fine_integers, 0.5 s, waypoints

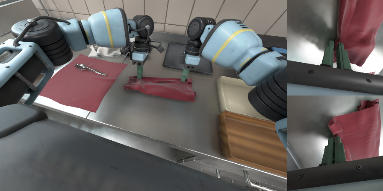R 603 -56 22, -26 -1 -97, -96 -9 26, 2. L 558 154 22, -30 -3 -95, -95 -7 30, 8. Base. Head 17 54. Camera 194 21 391, 56 17 -81, 30 -95 0
60282,-5584,2208,21703,-19862,-2770,173,55833,15440,2238,21214,-19749,-3017,829,0,0,0,3018,9489

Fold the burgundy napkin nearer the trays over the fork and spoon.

61828,-5358,1991,22276,-20364,-1855,78,56617,15566,2100,21532,-20054,-2534,710,-17,0,0,2988,9496
